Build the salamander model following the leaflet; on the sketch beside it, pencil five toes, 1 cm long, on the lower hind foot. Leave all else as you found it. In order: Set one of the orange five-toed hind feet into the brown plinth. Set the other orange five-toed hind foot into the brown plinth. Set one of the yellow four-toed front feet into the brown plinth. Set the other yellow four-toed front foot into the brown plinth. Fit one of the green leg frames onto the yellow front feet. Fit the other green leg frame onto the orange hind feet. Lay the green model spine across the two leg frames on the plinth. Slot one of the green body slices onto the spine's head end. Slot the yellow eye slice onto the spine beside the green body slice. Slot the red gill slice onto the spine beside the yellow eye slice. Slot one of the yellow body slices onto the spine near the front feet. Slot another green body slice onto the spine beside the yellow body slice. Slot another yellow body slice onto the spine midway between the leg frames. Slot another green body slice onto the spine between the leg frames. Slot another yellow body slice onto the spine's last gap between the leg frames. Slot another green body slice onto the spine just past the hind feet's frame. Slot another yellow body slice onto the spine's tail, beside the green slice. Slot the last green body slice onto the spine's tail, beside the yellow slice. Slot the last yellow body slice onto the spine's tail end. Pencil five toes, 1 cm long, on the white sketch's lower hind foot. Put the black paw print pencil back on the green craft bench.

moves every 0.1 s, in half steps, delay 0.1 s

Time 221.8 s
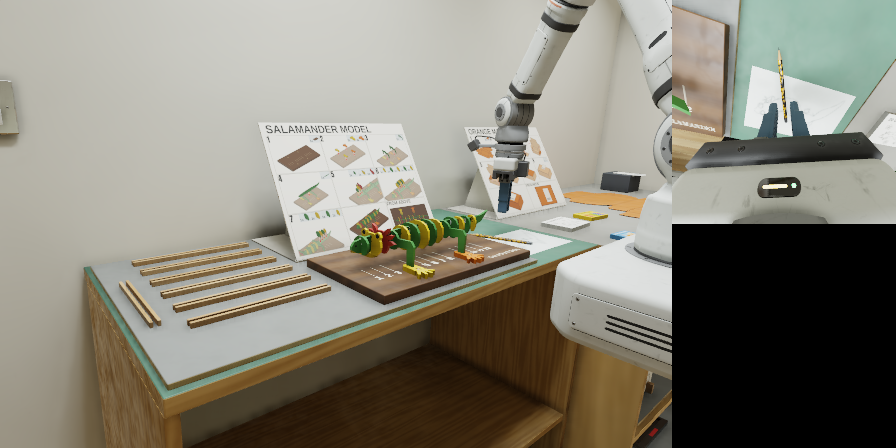C514 R604557513500600500551500586017e618426457

hold
hold
hold
hold
hold
R500514500
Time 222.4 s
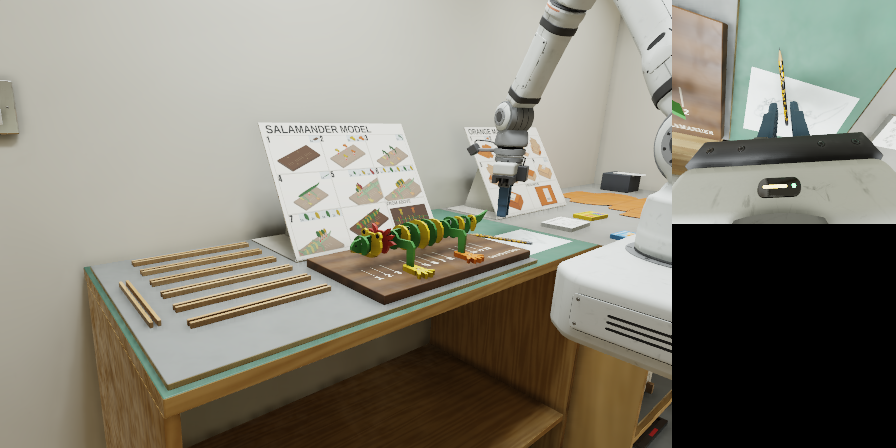C514 R604559513500600500551500586017e618426458

R498528500
R498538500500498500500
R500540500
R502542500
R500540500
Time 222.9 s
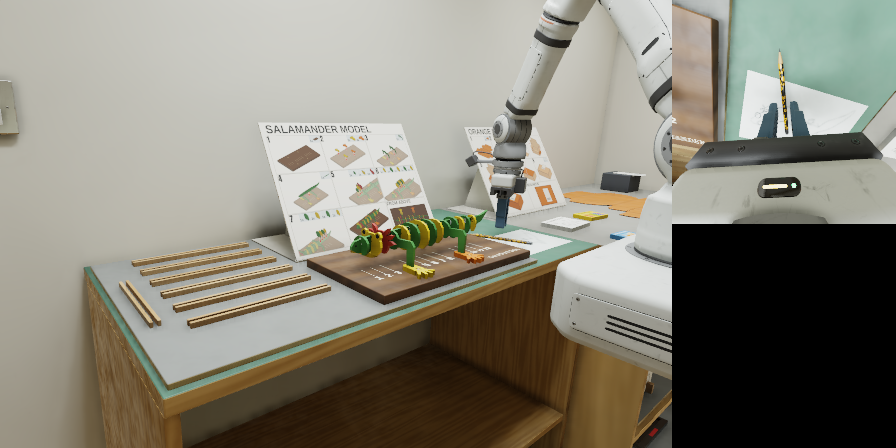C514 R604568513500600500551500586017e616431464

R500532500
R500522500
R500514500
R500510500
hold
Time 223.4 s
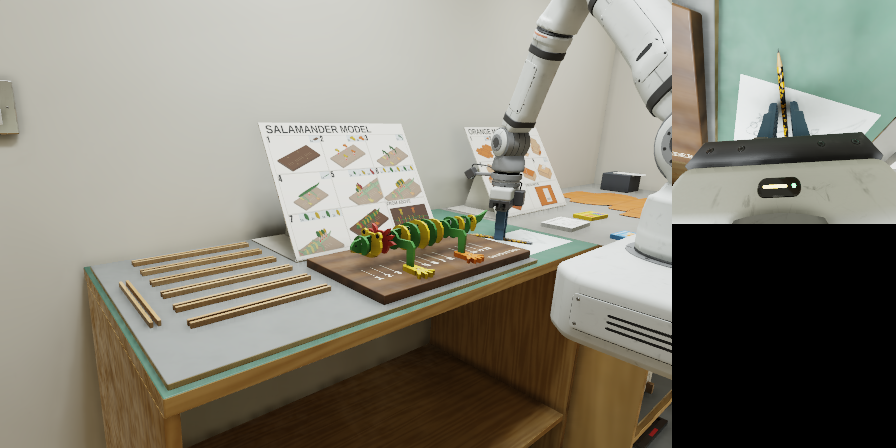C514 R604574513500600500551500586017e615434468

hold
R500500500500500500493
hold
R500500500500500500493
R500500500500500500494
R500500500500500500496
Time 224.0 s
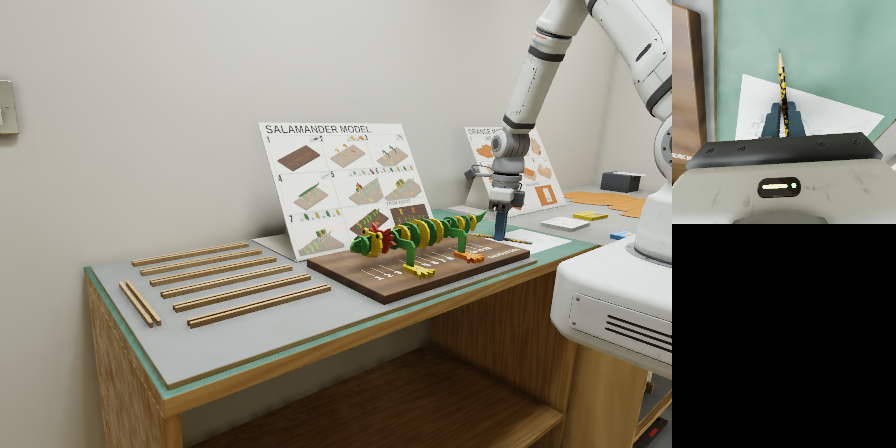C514 R604574513500600500551500586010e615434468

hold
hold
R500500500500500500497
hold
hold
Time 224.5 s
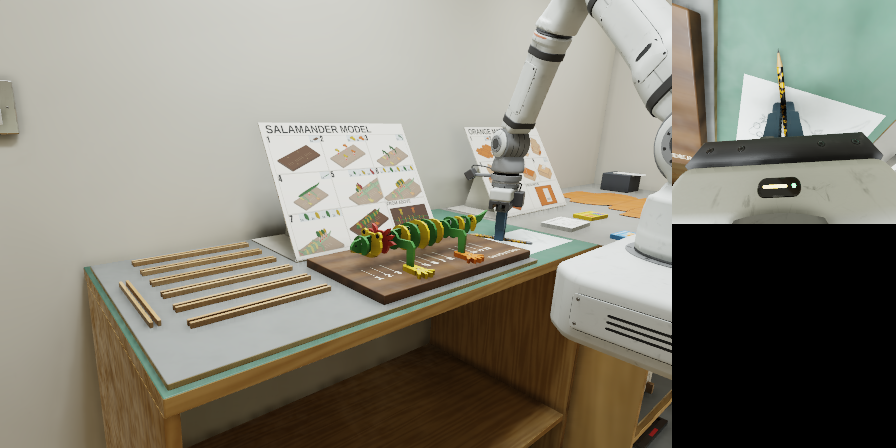C514 R604574513500600500551500586006e615434468

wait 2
R502480500500502500500
R502462500498504500500
R504454501490514502500
R507462502484522504500
R510472508481528505500
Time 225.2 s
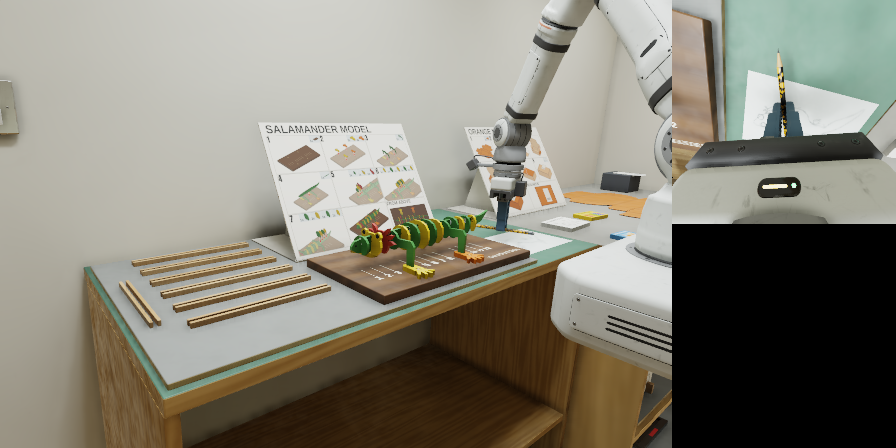C514 R605566514499600494558506581006e618431464

R512482505478530503500
R509486504476530502500
R510488506476530502500
R512488505475530500500
R512486505477528497500
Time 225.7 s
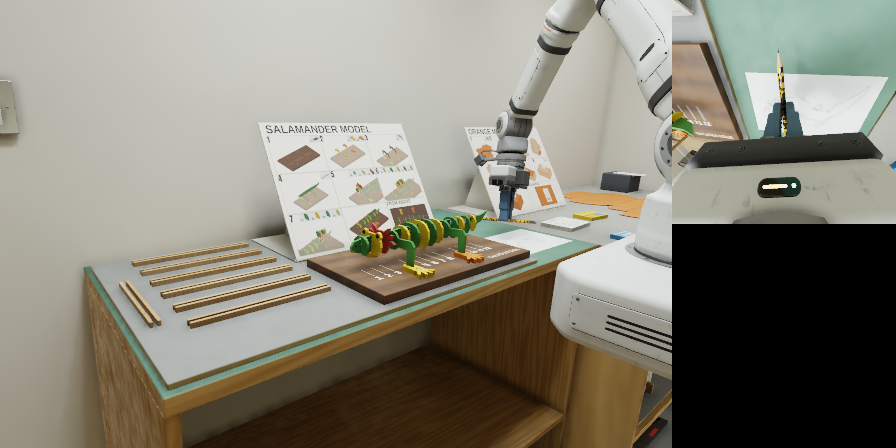C514 R608562515493596474578521559006e621435469

R510486506477528497500
R509486504477528497500
R509486504474528496500
R512486505474528494500
R510486506473526492500
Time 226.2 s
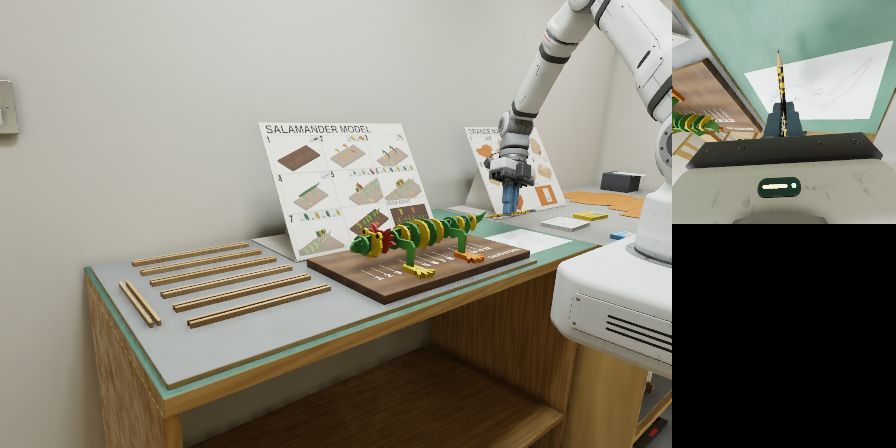C514 R610558517488589456590528532006e624441475

R510486506475526492500
R510486506475526492500
R512484505473526490500
R512484505472524488500
R510484506472524488500
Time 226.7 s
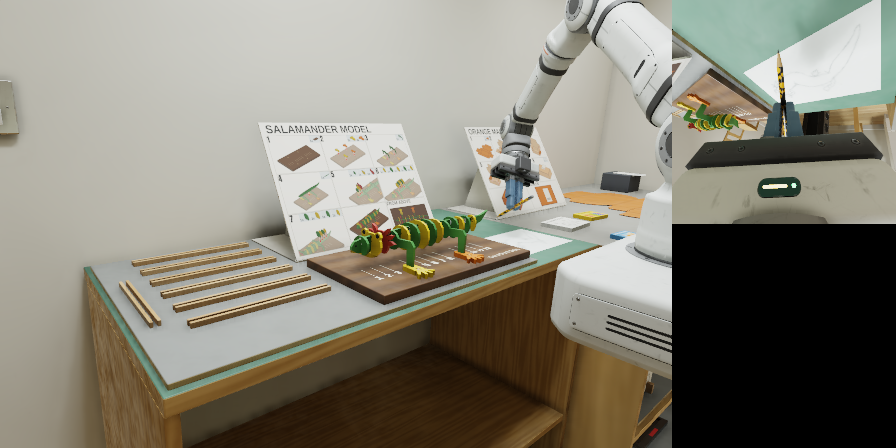C514 R613554518484578440597523504006e627449482

R510484506472522488500
R512484505472522486500
R510484506474520486500
R510484506474520486500
R510488506476516487500
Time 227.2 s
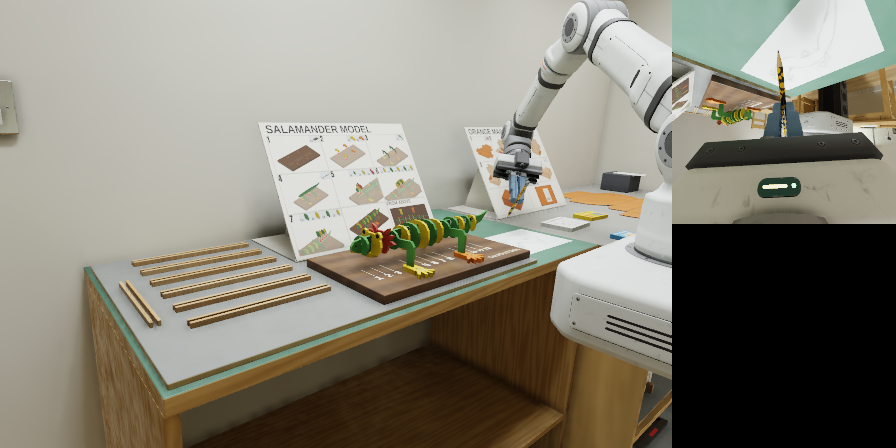C514 R615550520480564426598509481006e630457487

R508492506481512488500
R503502503488508493500
R502514500493506496500
R502516500496502499500
R500512500
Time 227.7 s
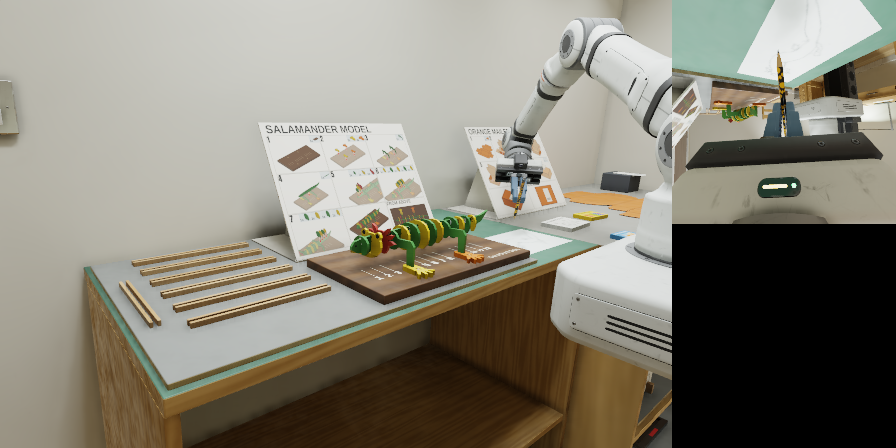C514 R617551521478557421596500473006e631464491

hold
R500502500
hold
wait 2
R508502482
R518508463
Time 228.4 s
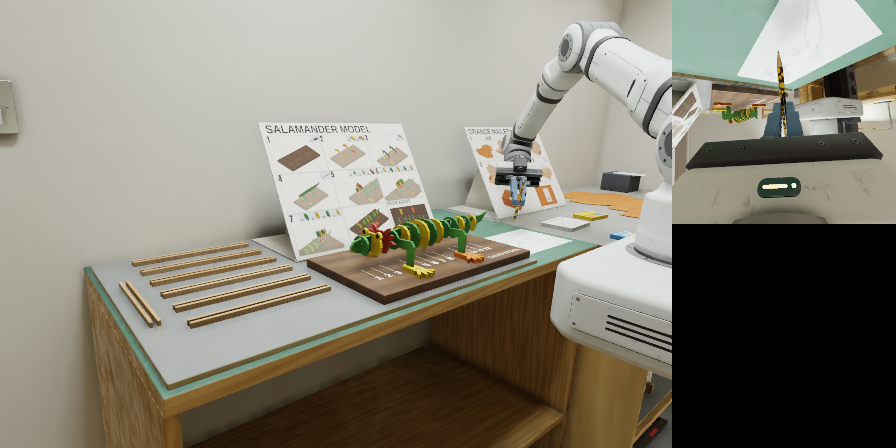C514 R617552521478557421596500474006e631463491

R526512446
R529514440
R530514439500500498500
R529512441
R522510454
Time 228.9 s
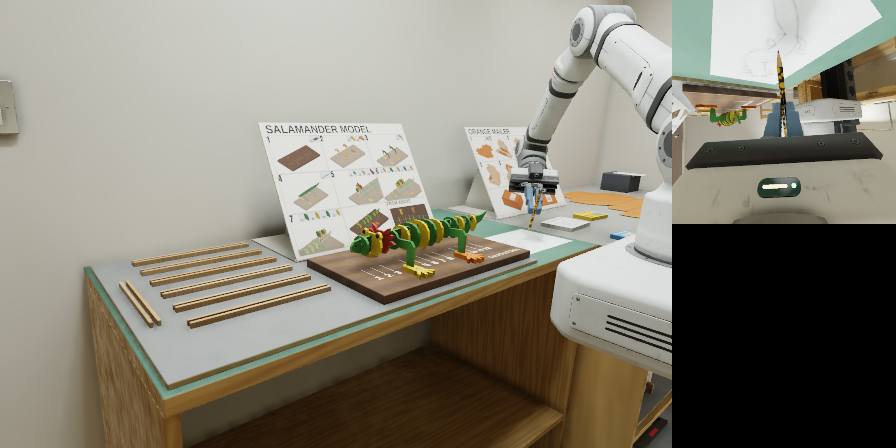C514 R624555506479557421596500474006e635455486

R515506468
R509504479
R507502486
hold
R501500498
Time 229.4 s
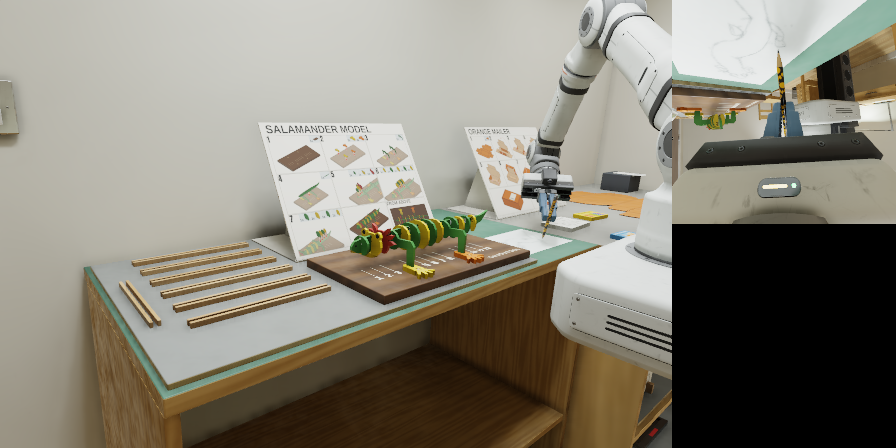C514 R627557500479557421596500474006e636453484

hold
R501500498
R503500495
R502502493
R502502493
R501502496
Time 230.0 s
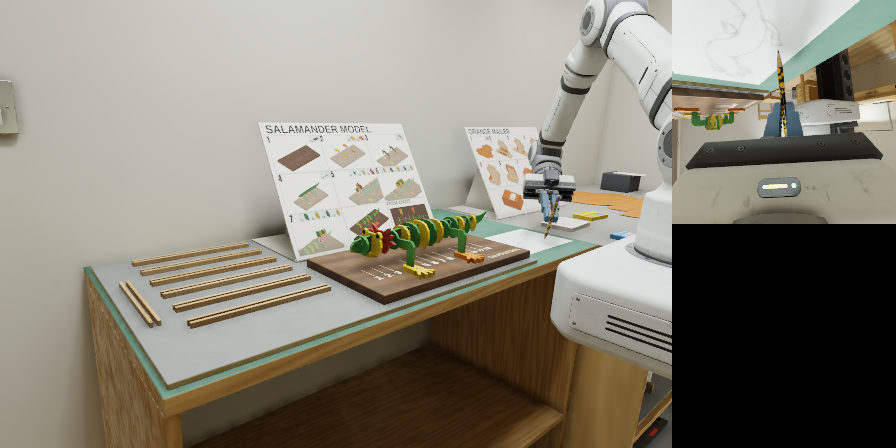C514 R627557498479557421596499474006e637452484

R501502498
R501504496
R501504496
R501504498
R501504498
